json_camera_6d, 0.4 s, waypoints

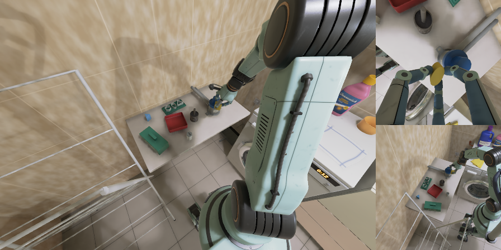R 178 -122 754, -20 38 91, 62 -67 41, 23, tips 0 -21 147, 16 10 146, -16 10 146. Base. Camera 667, 0 -60 -80
{"arm": {"position": [0.178, -0.122, 0.754], "rotation": [-0.761, -0.641, 0.100, 0.618, -0.669, 0.412], "gripper": 0.023, "thumb": [0.000, -0.021, 0.147], "index": [0.016, 0.010, 0.146], "middle": [-0.016, 0.010, 0.146]}, "base": [0.000, 0.000, 0.000]}

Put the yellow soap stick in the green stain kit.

{"arm": {"position": [0.084, -0.162, 0.760], "rotation": [-0.692, -0.706, 0.152, 0.698, -0.601, 0.388], "gripper": 0.008, "thumb": [0.000, -0.015, 0.145], "index": [0.013, 0.006, 0.144], "middle": [-0.014, 0.006, 0.144]}, "base": [0.000, 0.000, 0.000]}
